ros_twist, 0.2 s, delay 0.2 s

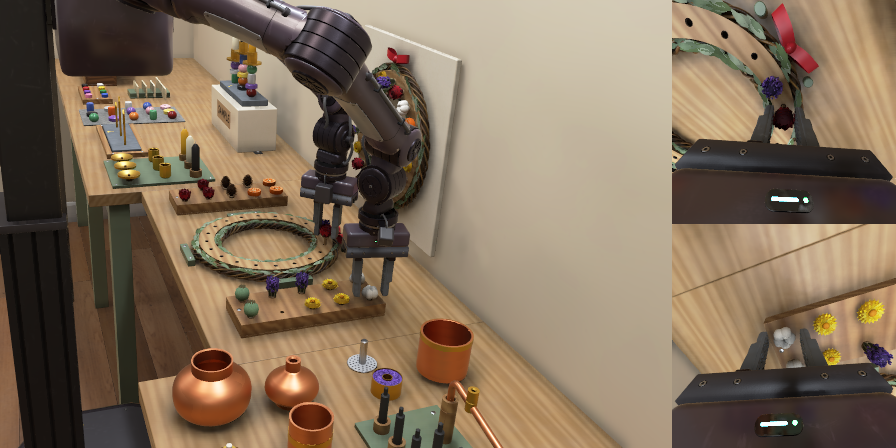R 446 -291 49, 0 0 -100, -98 20 0, 42. L 452 -50 57, 0 0 -100, 76 -65 -1, 27. Base. Camera -73 -1307 664, 37 84 -40, 93 -37 7

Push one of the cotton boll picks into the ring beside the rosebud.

right_twist: {linear: {x: -0.002, y: 0.003, z: -0.006}, angular: {x: 0.00, y: 0.00, z: 0.00}}
right_gripper: {position: 0.002}
left_twist: {linear: {x: 0.000, y: 0.000, z: -0.019}, angular: {x: -0.03, y: 0.02, z: 0.74}}
left_gripper: {position: 0.000}
cmd_vel: {linear: {x: 0.000, y: 0.000}, angular: {z: 0.00}}
